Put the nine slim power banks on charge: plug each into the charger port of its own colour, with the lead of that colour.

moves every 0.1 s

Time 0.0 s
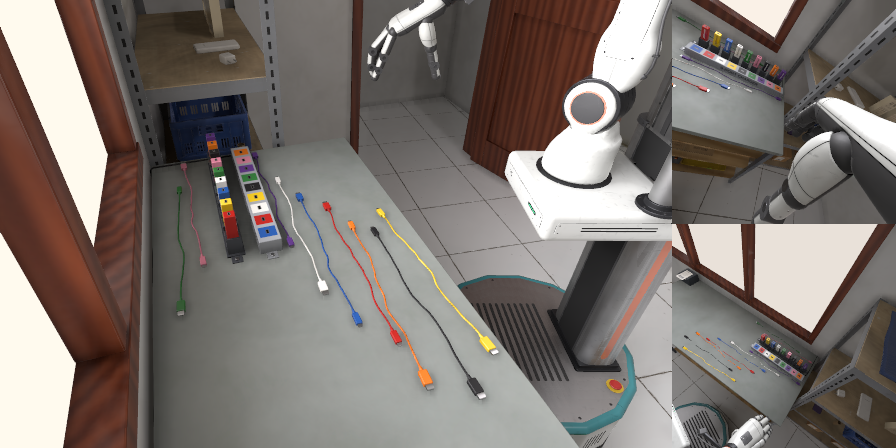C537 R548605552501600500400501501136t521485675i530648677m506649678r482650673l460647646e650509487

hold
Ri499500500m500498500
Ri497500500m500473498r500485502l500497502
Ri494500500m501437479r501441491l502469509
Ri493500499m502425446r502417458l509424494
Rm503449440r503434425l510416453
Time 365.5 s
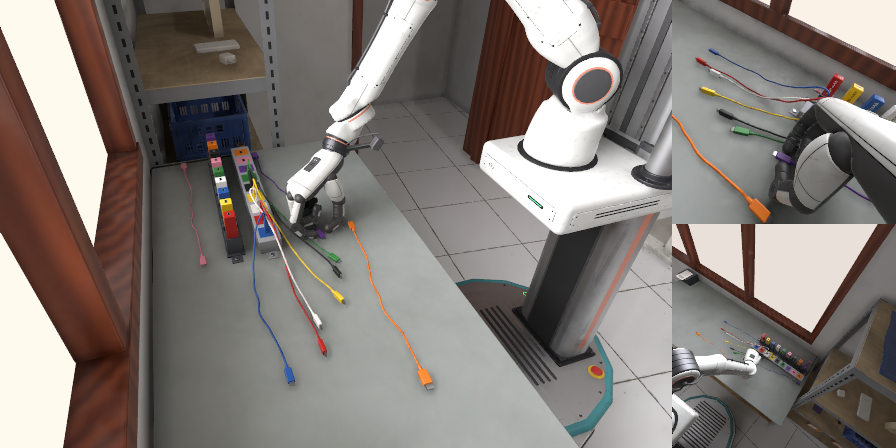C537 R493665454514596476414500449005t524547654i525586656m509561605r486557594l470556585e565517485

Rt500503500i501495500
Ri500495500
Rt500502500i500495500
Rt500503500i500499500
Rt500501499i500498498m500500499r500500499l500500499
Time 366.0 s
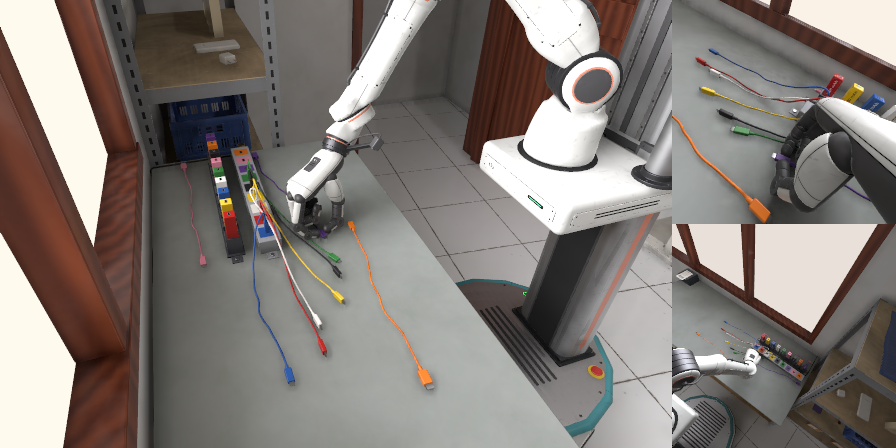C537 R493665454514596476414500449000t525551654i526581657m509561605r486557594l470556585e565517485

Rt500505498i501494497m500500496r500500496l500500496
Rt501508496i502491495m500499495l501500496
Rm500500495r500500496l501501496
R501496500t501509497i502491496m500500495r500500496l501501496
R501492500t500506498i500494497m500500496r500500496
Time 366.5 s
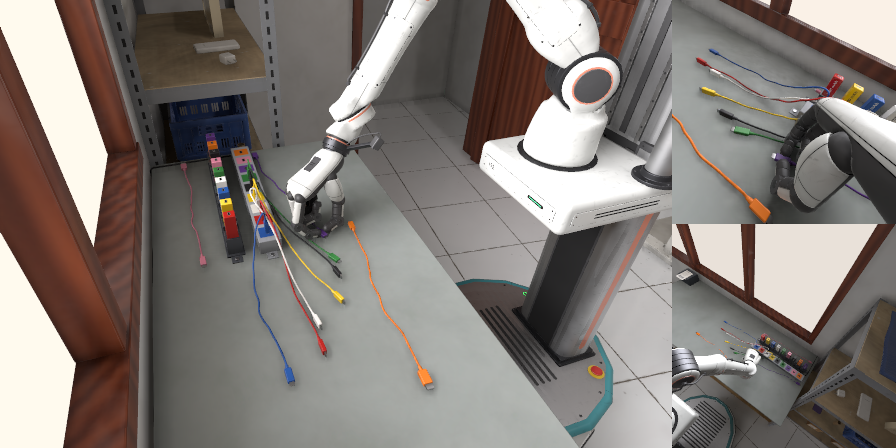C537 R493664454514596476414500449000t525551654i527579656m509561598r486557588l470557579e566517485

R501488500t500503499i500496499m500500496r500501496l500501497
R501486500m500500496r500501496l500501497
R501483500m500500496r500501496l500501497
R501481500t501505499i501495498m500501496r500501496l500501497
R501487501l500501497
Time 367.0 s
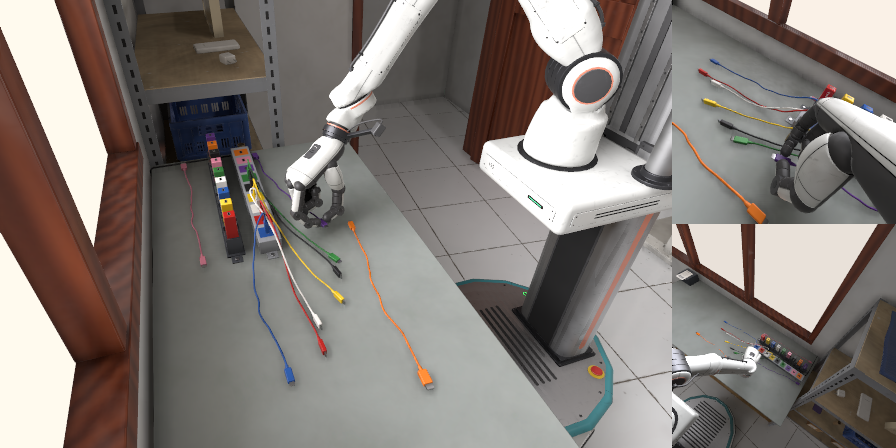C537 R493656453514596476414500449000t525551654i526579657m509562591r486559581l469559574e571512485

Rt501505498m500502498r499502498l500501498
Rm500502498
Rr499502499
hold
R501495504499499500500
R501489509498498499500
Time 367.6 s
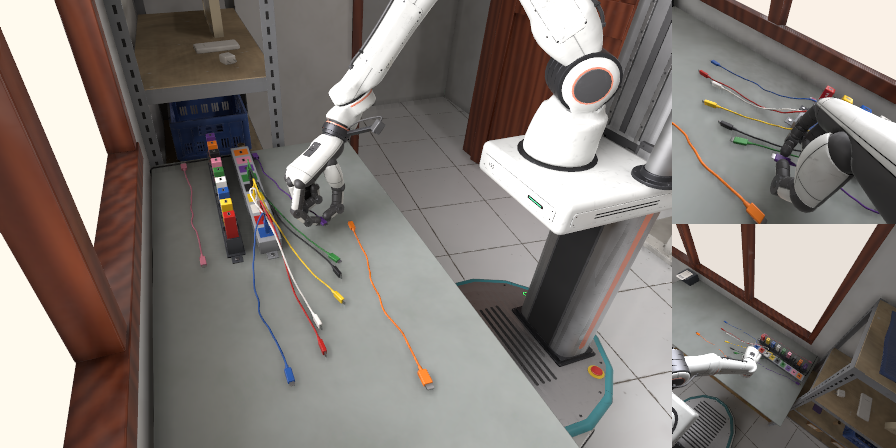C537 R493655454514596476414500449000t525551654i526579657m509564589r485561580l469559572e571512485

R502477521497496498500
R504467531495494497500
R504461536494494496500
R504461537494494495500t501506498i501494497
R504462537495494495500t501507497i501493496
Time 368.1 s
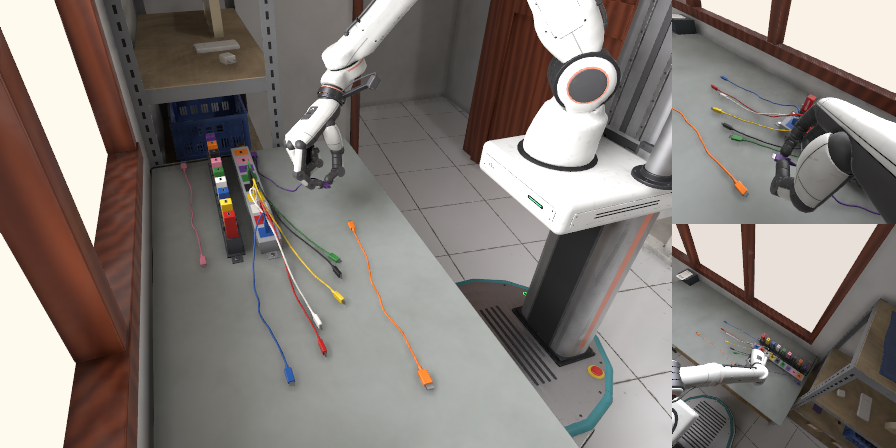C537 R495638469521593469419499441000t525551654i526579657m509564589r485561580l469559572e577508494

R504462537495493495500t501508497i501492496
R505462536495493495500t501509496i501491495
R506463537495493495500t501510495i502490494
R509465538496494495500
R512467539497493495500t501511495i502489494
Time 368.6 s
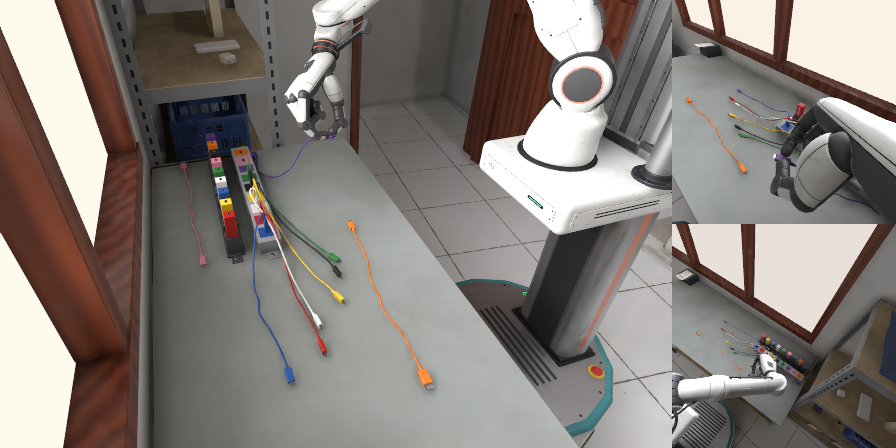C537 R498618489531588465426499433000t524551654i526579657m509564589r485561580l469559572e579509502

R515470540497493496500
R517472540497493496500
R519473540497493496500
R519473540498493496500
R519474541498493496500
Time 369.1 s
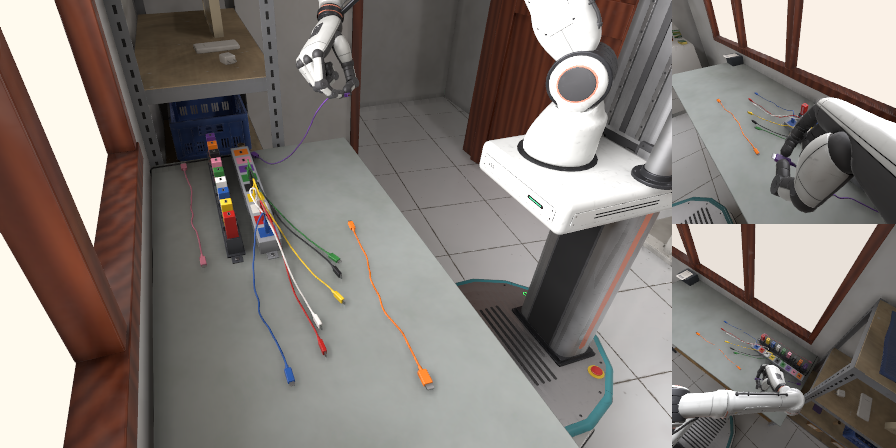C537 R508603511540585465435500424000t524551654i526579657m509564589r485561580l469559572e580511510

R519473541498493497500
R520474541498493497500
R520474540498494497500
R519474539499494497500
R517476536499494498500
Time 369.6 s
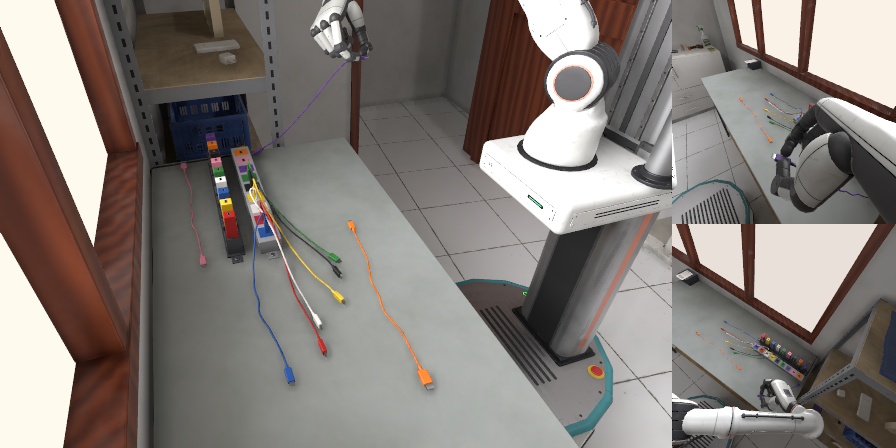C537 R518588533547582467443499418000t524551654i526579657m509564589r485561580l469559572e581516519

R513483526499495498500
R509490515
R504495505
hold
R501500499500499499500
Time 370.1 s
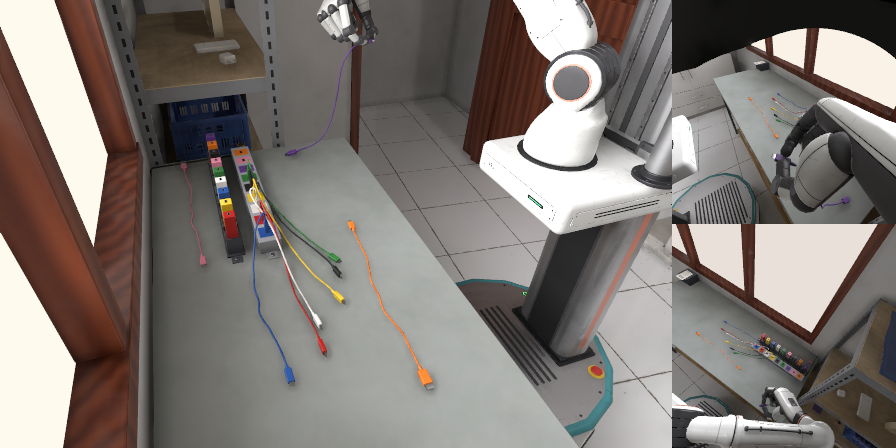C537 R522583542549581469447500415000t524551654i526579657m509564589r485561580l469559572e580519523

hold
hold
hold
hold
R501499498
R501499497
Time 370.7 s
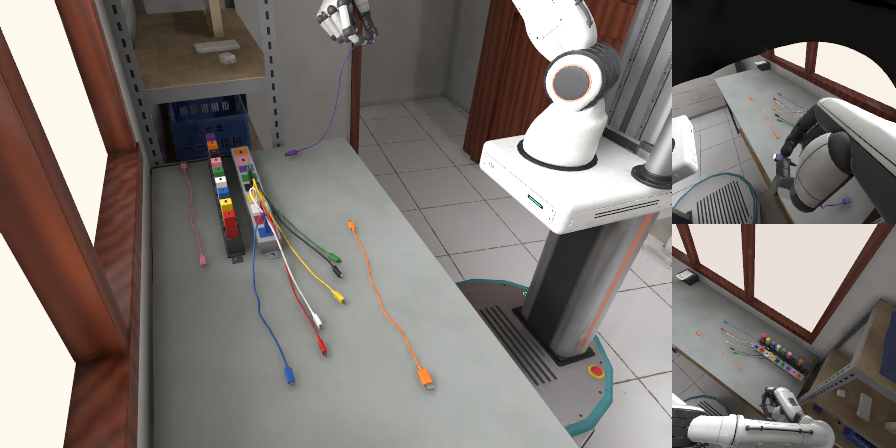C537 R522583542550581469447500415000t524551654i526579657m509564589r485561580l469559572e580519523

hold
hold
hold
R502499493500502500500
R502499485500504500500
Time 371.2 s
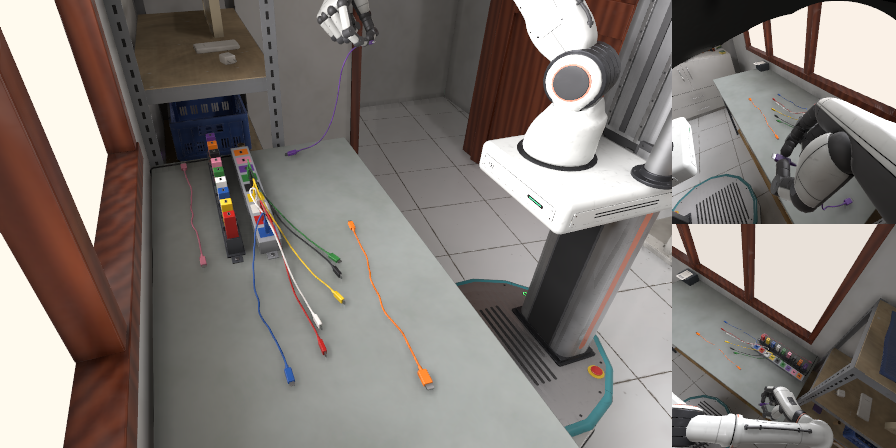C537 R522583540549581468446500416000t524551654i526579657m509564589r485561580l469559572e580518523

R504498469499507499500
R505499455499510498500
R505499449499512498500
R504499449499513499500
R498499450499514500500
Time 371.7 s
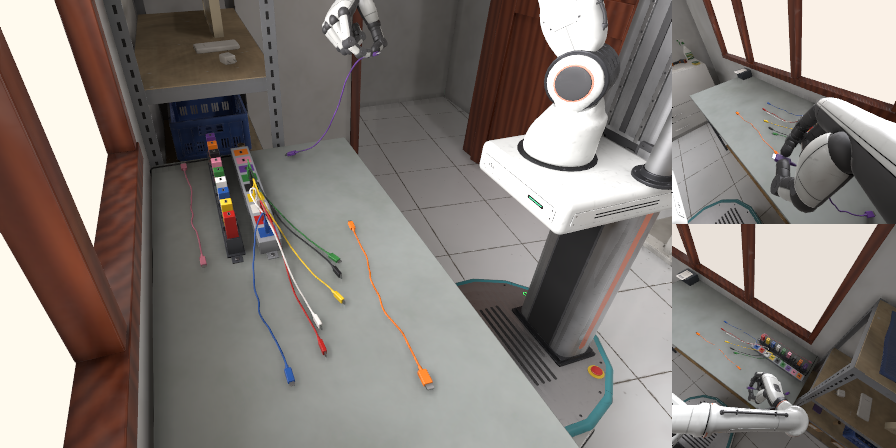C537 R523583514545578457430501429000t524551654i526579657m509564589r485561580l469559572e590505510

R490499451499516500500
R478499456499517500500
R470500461500516501500
R463500465499516501500
R461500468499515501500
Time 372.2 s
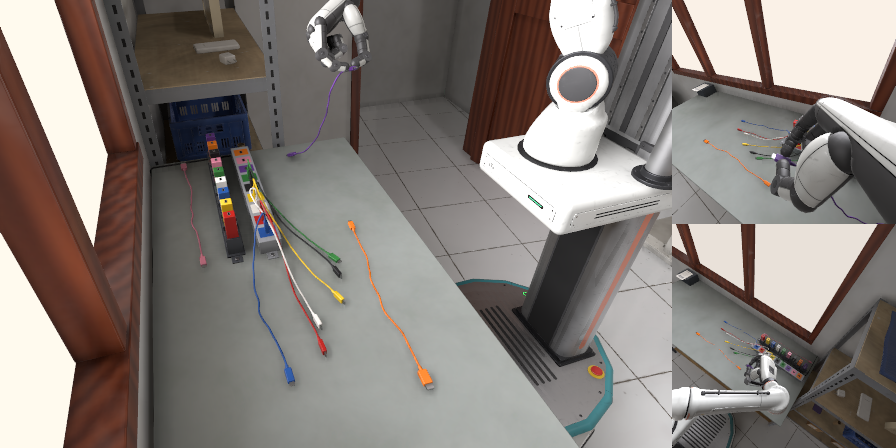C537 R507584492532577445413501451000t524551654i526579657m509564589r485561580l469559572e597499499

R458501471499515501500
R455500475498515501500
R452500481498515500500
R450500487499514501500
R449500491499514502500
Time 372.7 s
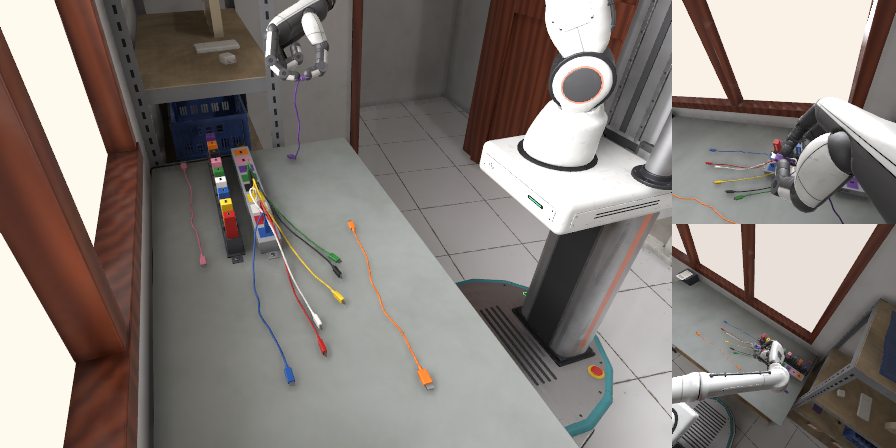C537 R481585481518576437404501474000t524551654i526579657m509564589r485561580l469559572e590501496

R449500494499514502500
R449500496499514501500
R452500496499512501500
R465499497499509502500
R479499498499507502500
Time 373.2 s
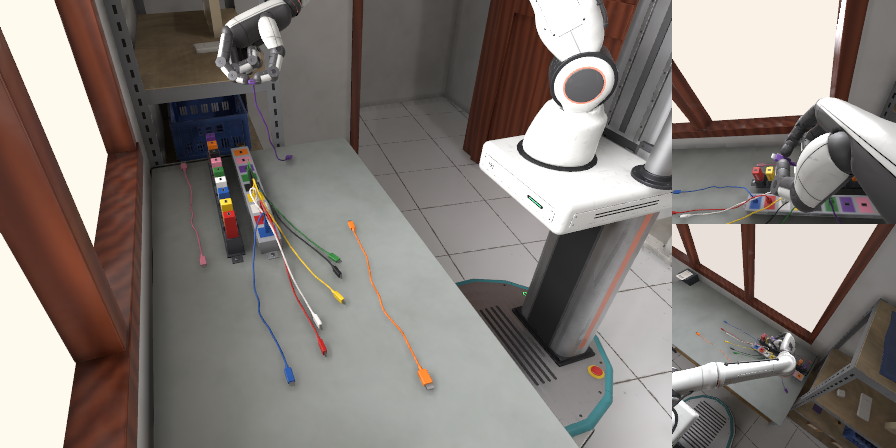C537 R457586479506575434400501492000t524551654i526579657m509564589r485561580l469559572e580507496

R491498499
hold
Rt502508497i502492496r500501499
Rt502505498i501495498
hold
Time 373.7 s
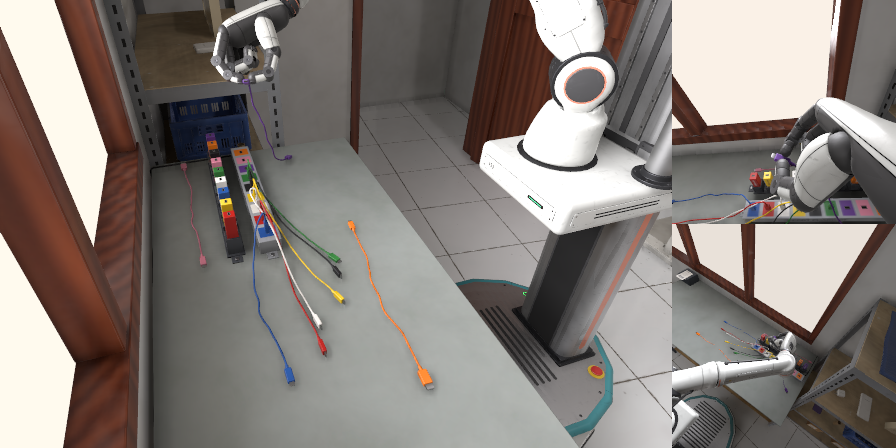C537 R455586479503574433400500495000t525551654i526579657m509564589r486561579l469559572e579507496

Rt501505498
R501499501
hold
R501498501
hold
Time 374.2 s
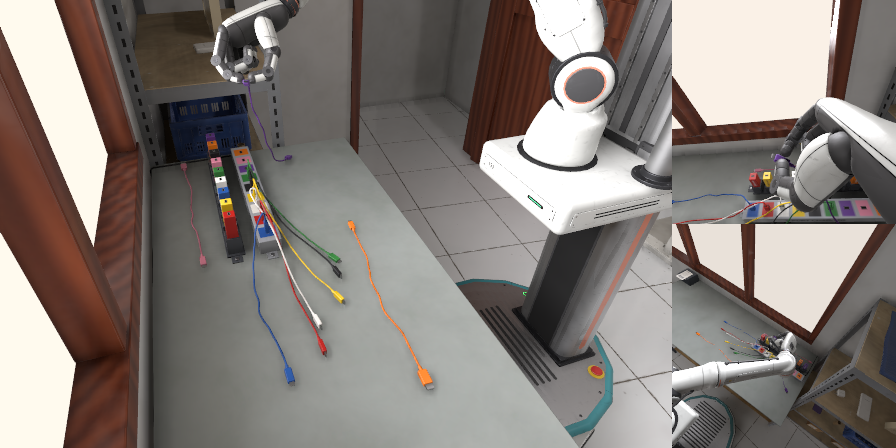C537 R455585479503574433400500495000t525551655i526579657m509564589r486561579l469559572e579508496

hold
hold
R503501496501499500500
R505504490502498500500
R509509478503495501500
R513515468504492501500
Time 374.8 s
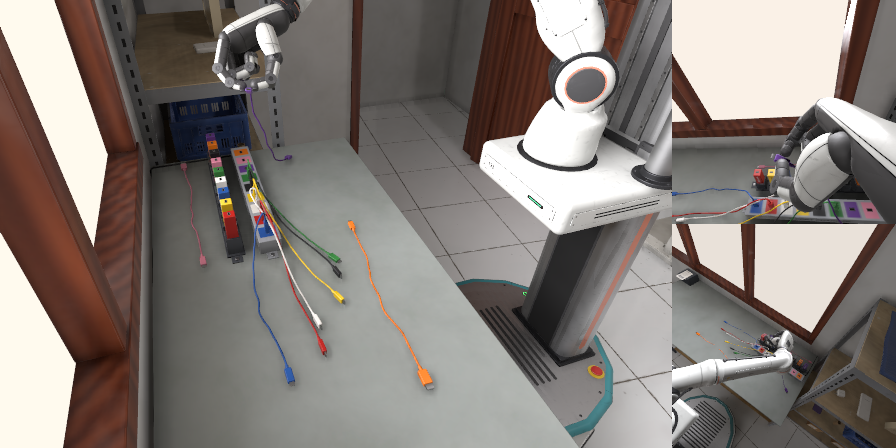C537 R457588474505576435400500491000t525551655i526579657m509564589r486561579l469559572e579507495

R515519464504491501500
R517521465505490501500
R522525474506489502500t500505498
R528530483507488502500
R531533494507487502500i501494497
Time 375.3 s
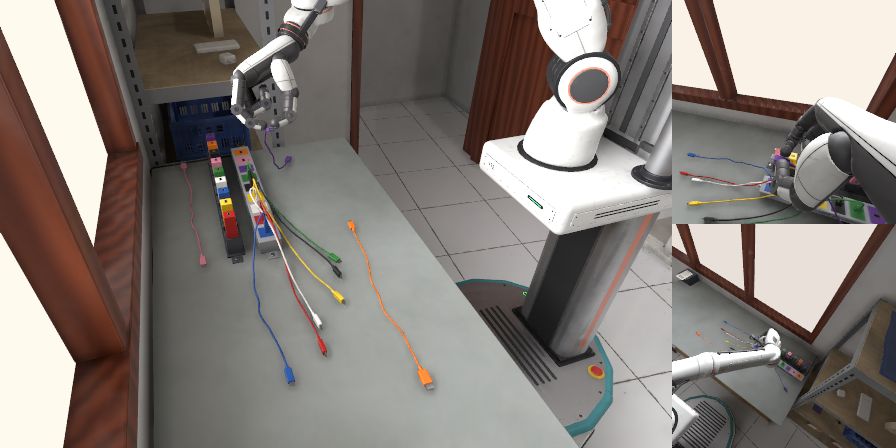C537 R468602459515583446404499472000t525551655i526579657m509564589r486561579l469559572e580506490

R533536501507487502500
R534537506506487503500i501495498
R534537507506487503500
R535536507506487503500
R536535506506488503500i501495497
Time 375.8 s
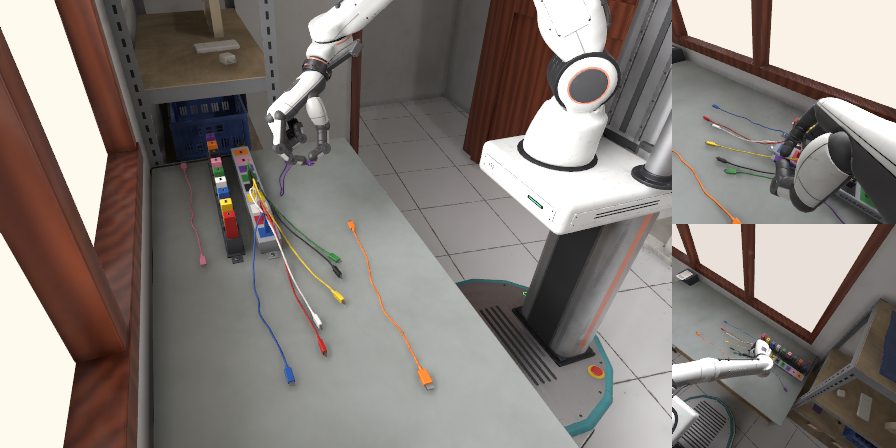C537 R488624462522590462415498447000t525551655i526579657m509564589r486561579l469559572e580506490

R537534506505488503500
R537533506505489503500t501507497i501494496
R538533506505490502500t501506497i501495497
R538533506505490502500t501507497i501494497
R537533506504490503500t500506497
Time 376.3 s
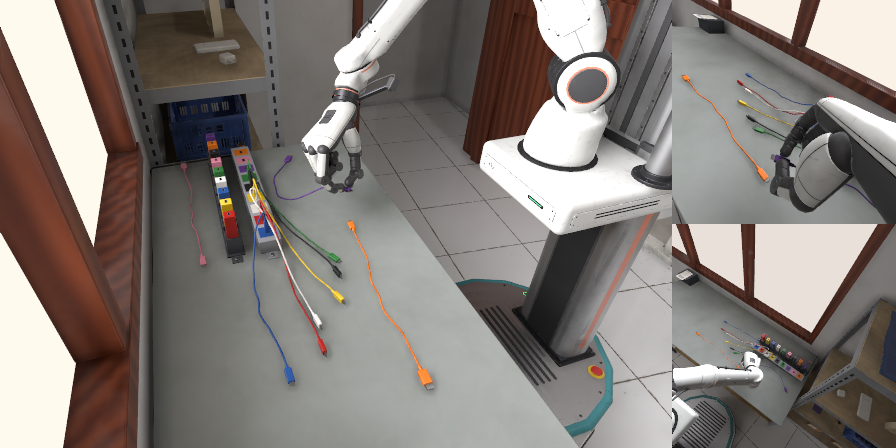C537 R508643466523594475427499431000t525551655i526579657m509564589r486561579l469559572e580506492

R537533506504491503500t500505498i500495498
R532531505504492502500
R527529503503494501500t501506497i501495497
R520528502502496501500t501507497i501493496
R513524500t501505497i501495497
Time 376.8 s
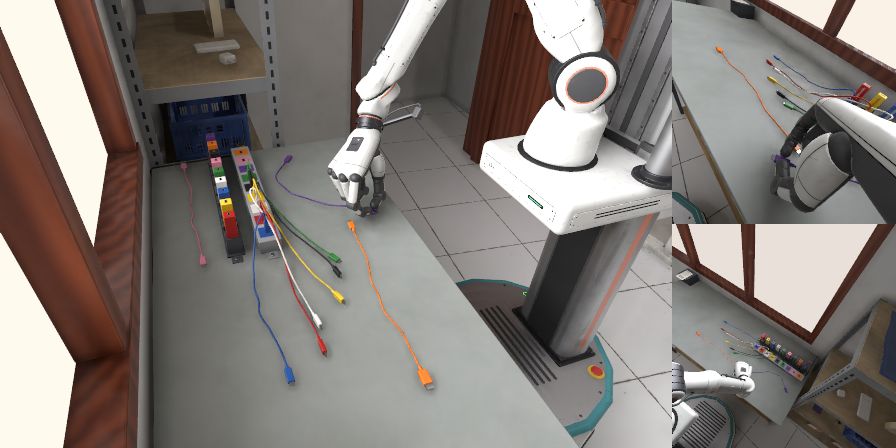C537 R523660468521596482436500423000t525551655i526579657m509564589r486561579l469559572e576509495

R507516500t501506497i501494497
R504508500t501508496i502493496
R502502500t500507497i501494497
Rt501505497i501495497
Rt501505498
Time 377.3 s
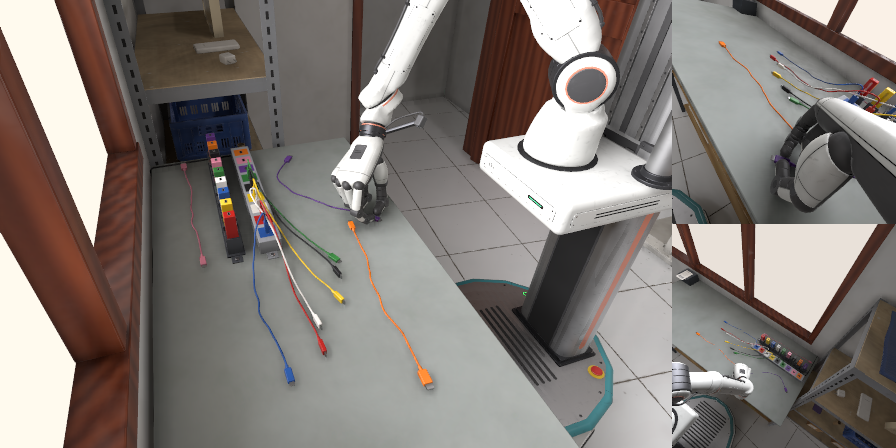C537 R524663468522596482436500423000t525551655i526579657m509564589r486561579l469559572e573511496

hold
hold
hold
Rt500503499i500498499
Rt500500499i500500501
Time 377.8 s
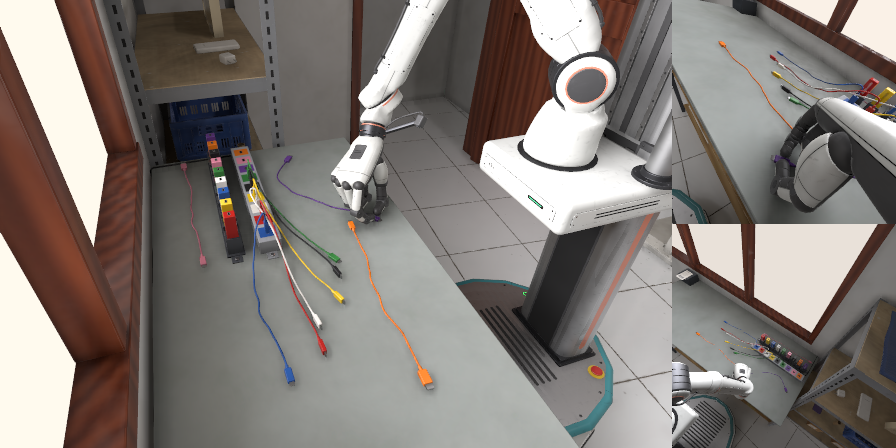C537 R524663468522596482436500423000t525551655i526579657m509564589r486561579l469559572e573511496

Rt500499500i500501500
Rt500498500i500502500
Rt500497500i500503499
Rt500493500i499508499m500498506r500498505l501498505
Rt500495500i499508499m500497510l500498504
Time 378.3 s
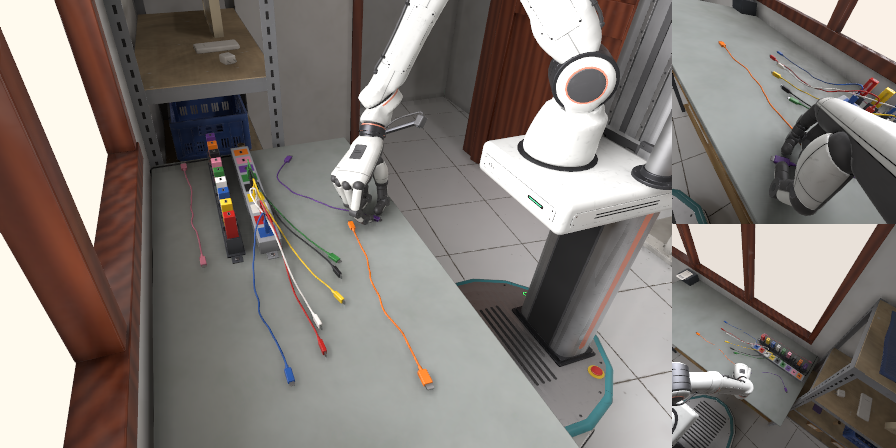C537 R524663468522596482436500423007t525545654i526585656m509562593r486560582l469558575e573511496

Rt500498500m500498511r500497509l501497508
Rm500500509r500499506l500499505
Rm500501506r500501505l500500504
Rr500500503l501500502
Rm500500502r500500503l501500502
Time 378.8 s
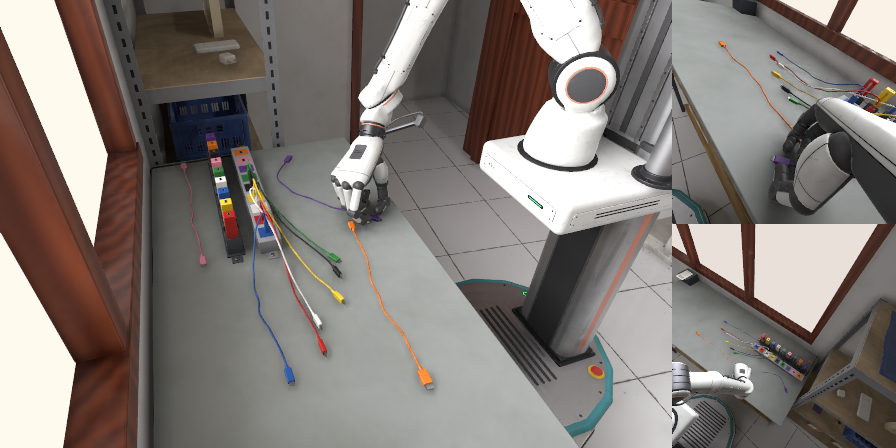C537 R524663468522596482436500423009t524545654i525589656m509562605r486558592l470556582e573511496

Rr500499502l501500502
Rr500499502l500500502
hold
Rl501499501
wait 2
R501495500t500498500i500502500
R500490500
R496479502501496501500
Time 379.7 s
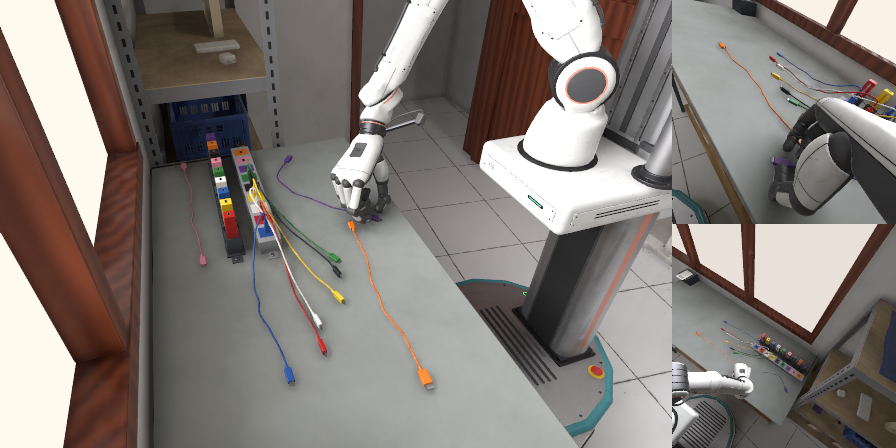C537 R524661468521596482436500423011t524543654i525590656m509561605r486557594l470555584e575510495

R492471505501491501500i499500500
R488474508501487500500
R485483511502484500500
R484490512502482499500
R484492511502482499500
